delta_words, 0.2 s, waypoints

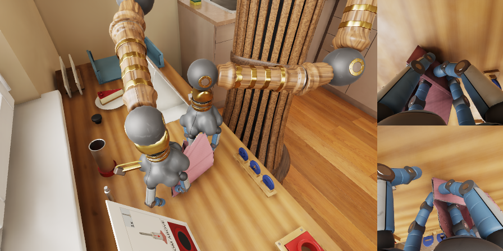R -68 594 372, 11 98 13, 54 -17 82, 72, tips 0 -60 179, 11 -3 176, -1 32 190, -17 -2 180. L 17 604 517, -3 100 -5, 49 6 87, 0, tips 0 -4 167, 25 -3 188, 1 -24 184, -31 -1 189. Base. Camera 646, -3 69 72, 100 4 0

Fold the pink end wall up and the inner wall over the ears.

R right 2 down 2 away 3 tipaway 0i494505497m499499500r507504497 L down 10 near 2 tipaway 3 tipright 2 close 1t500493492i501497500m500509496r499499500 B500500500
